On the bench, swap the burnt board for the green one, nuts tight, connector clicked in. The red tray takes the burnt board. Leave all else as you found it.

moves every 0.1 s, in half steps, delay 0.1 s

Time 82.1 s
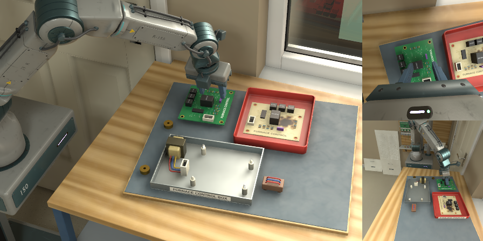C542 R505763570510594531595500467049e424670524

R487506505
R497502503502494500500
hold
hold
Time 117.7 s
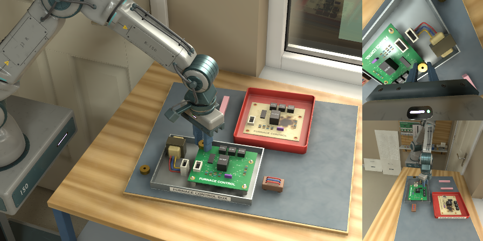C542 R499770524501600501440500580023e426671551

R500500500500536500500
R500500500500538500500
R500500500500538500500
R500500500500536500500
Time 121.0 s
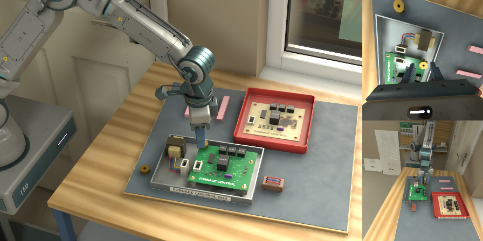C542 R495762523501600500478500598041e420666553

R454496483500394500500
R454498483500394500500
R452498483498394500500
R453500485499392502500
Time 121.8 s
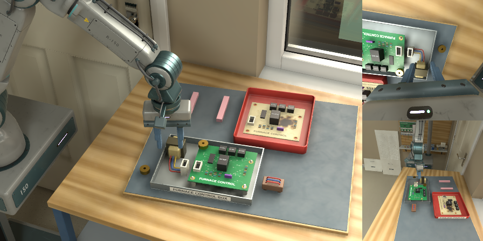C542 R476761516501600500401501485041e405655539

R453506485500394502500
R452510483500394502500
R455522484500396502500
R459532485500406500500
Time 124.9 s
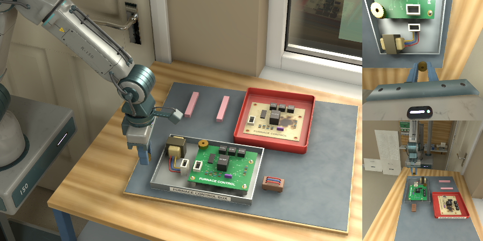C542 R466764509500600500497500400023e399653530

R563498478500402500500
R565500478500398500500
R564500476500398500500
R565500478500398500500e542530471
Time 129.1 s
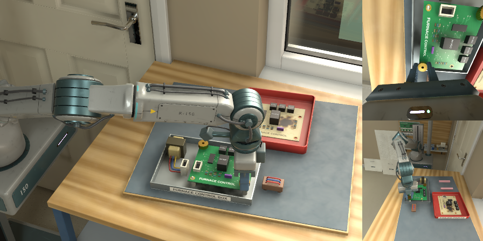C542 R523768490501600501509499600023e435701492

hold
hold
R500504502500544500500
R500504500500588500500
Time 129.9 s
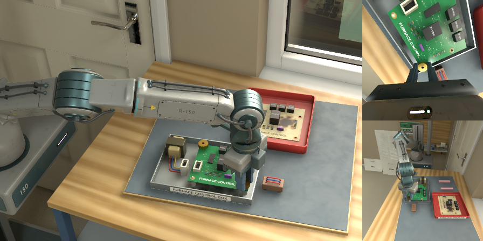C542 R523769490501600501576499565023e436698496

R500504500500614500500
R500504500500612500500
R500504500500612500500
R500504500500614500500
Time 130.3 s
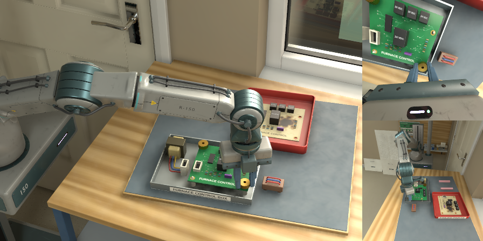C542 R523769490501600501600499493023e436696499

R500504500500614500500
R500504500500614500500
R500504500500614500500
R500504500500612500500
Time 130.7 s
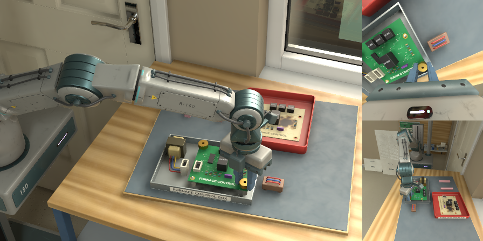C542 R523769490500600501565500424023e437695503

R500504500500612500500
R500504500500614500500e503496512
R500504500500614500500
R500504500500614500500
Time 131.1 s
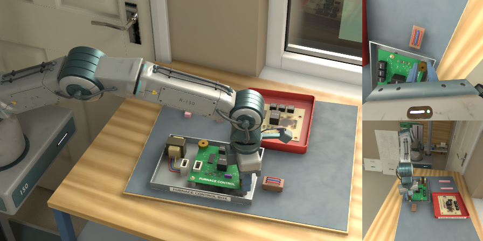C542 R523769490500600501492501400023e438694506

R500504500500614500500
R500504500500612500500
R500504500500612500500
R500504500500608500500
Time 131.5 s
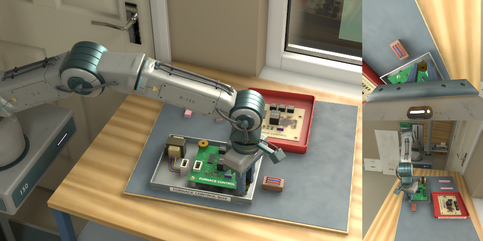C542 R523769490500600501424501435023e439693510

R500504500500584500500
R500504500500558500500
R500504500500542500500
R500504500500538500500
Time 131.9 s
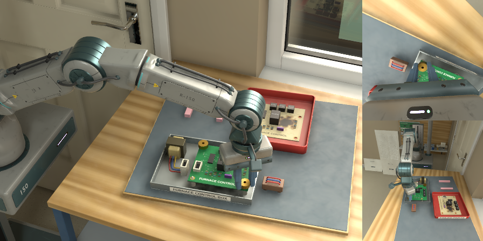C542 R523769490500600501401501483023e440692512

R500504500500538500500
R500504500500544500500
R500504500500568500500
R500504500500594500500
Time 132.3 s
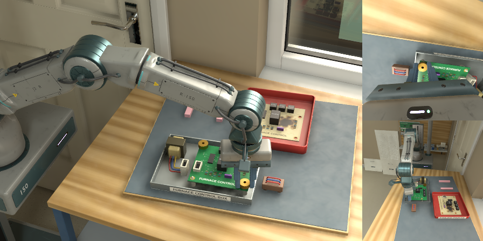C542 R523769490500600501401500513023e440692514

R500504500500610500500
R502504500500612500500
R502504500500612500500
R502504500498614500500
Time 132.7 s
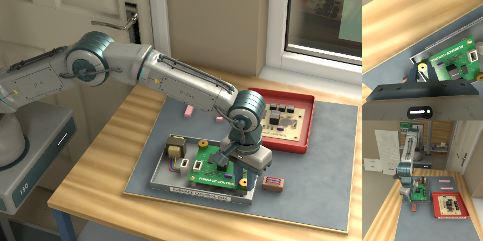C542 R523769489500600501436500577023e442693518

R502504500498614500500
R502504500500608500500
R502504500500582500500
R502504500500556500500
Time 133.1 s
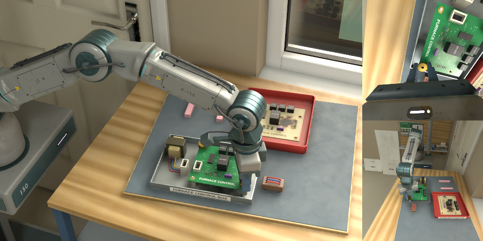C542 R523770489500600501506499600023e443693522

R502504500500540500500
R500504500500536500500e512512532
R500506498500536500500e525528558
R500506500498536500500e533546574
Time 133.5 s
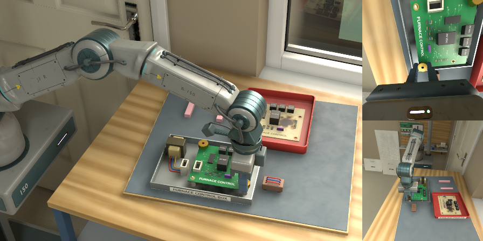C542 R523770489500600501534499594023e445696528

R502504500498526500500e527544559
R502502501498514500500
hold
hold
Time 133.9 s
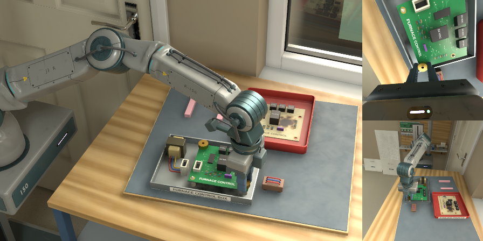C542 R523770489500600501548499588023e448701535

R502502500498456500512
R502502500500412500500
R500500500500390500500
R500498498500388500500
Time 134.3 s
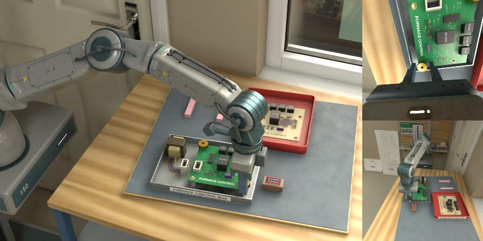C542 R523770489500600501512499599035e448700533

R500498500500388498500e494490493
R500500500500388500500
R498500500500388500500
R500498500500388500500
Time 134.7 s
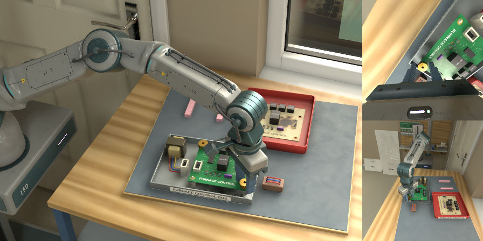C542 R523770490500600500438500578035e447698531

R500498500500390500500
R500500500500390500500
R500500500500388500500
R500500498500388500500
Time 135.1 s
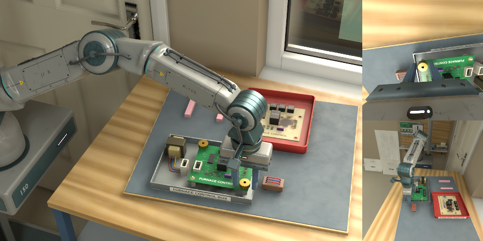C542 R523770490501600500401501511035e445695528

R500500500500388500500
R500500500500388500500
R498498500500388500500
R498498500500388500500
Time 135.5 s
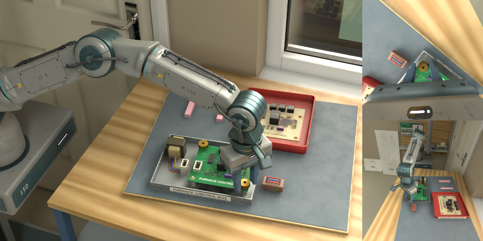C542 R523770490501600501422501437035e443694524

R500500500500388500500
R500500500500390500500e498498490
R500500500500390500500
R500500500500388500500
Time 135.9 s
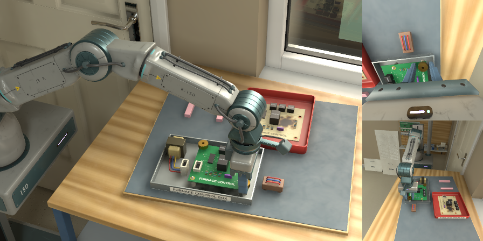C542 R523769490501600501489501401035e442693521

R500500498500388500500
R500500500500388500500
R500500502498388500500
R500500502498388500500
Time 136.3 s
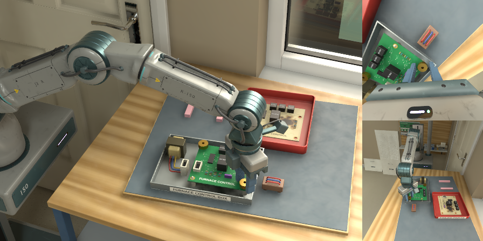C542 R523770490501600501563500423035e441693517

R500498498500390500500
R500498498500390500500
R500500500500388500500
R500500502500388500500
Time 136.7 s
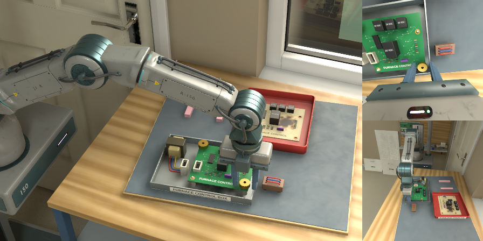C542 R523769490501600500599500490035e440692513

R498500500500388500500
R500500498500388500500
R500500500500388500500
R500500500500394500500
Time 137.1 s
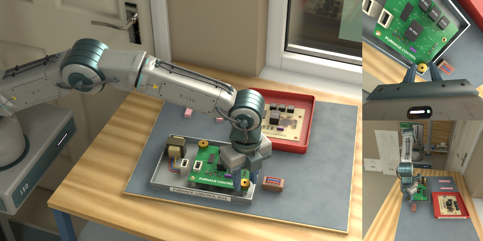C542 R523769490501600500577499564035e439693508

R500500500500420500500
R500500500500446500500
R500500502500462500500
R498502500500466502500e492512469
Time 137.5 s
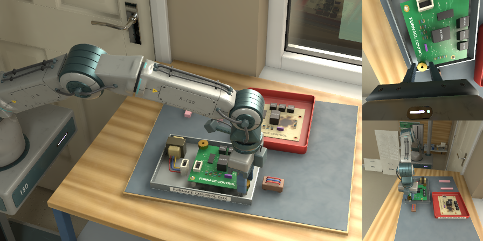C542 R523769490501600500538499593035e438693506

R498504500500466502500e487528439
R500504498500466500500e485546421
R501498498500476498500e487540439
hold
